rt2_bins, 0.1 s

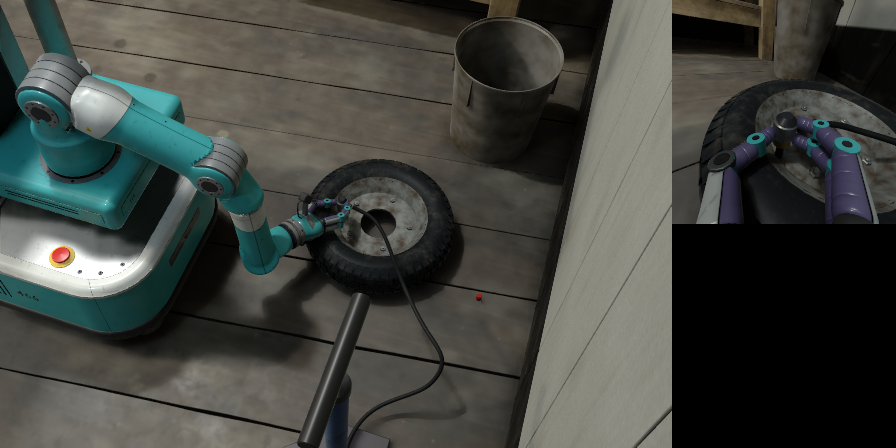R 488 220 98, 45 86 -22, 89 -42 19, 17, tips 0 -15 120, 10 19 123, -10 14 122. Camera 807 -729 1482, -18 54 -82, 95 32 0

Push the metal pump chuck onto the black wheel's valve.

0 128 128 131 128 128 128 251 128 128 128 128 128 128 128 128 128
